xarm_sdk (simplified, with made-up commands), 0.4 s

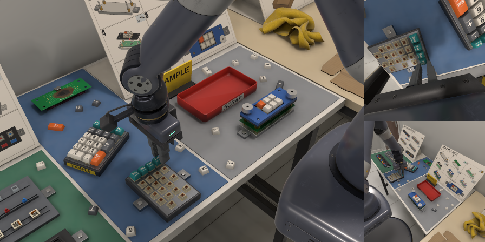R 427 168 846, -2 -12 -99, 99 -14 0, 15. Base. Camera -10 604 1477, 49 -57 -66, -76 -65 0
arm.set_servo_cartesian([426.5, 167.7, 845.7, 179.9, 7.2, 81.8])
arm.set_gripper_position(115)
base.move(0.0, 0.0, 0.0)

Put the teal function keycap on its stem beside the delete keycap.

arm.set_servo_cartesian([426.5, 167.7, 845.8, 179.9, 7.2, 81.8])
arm.set_gripper_position(231)
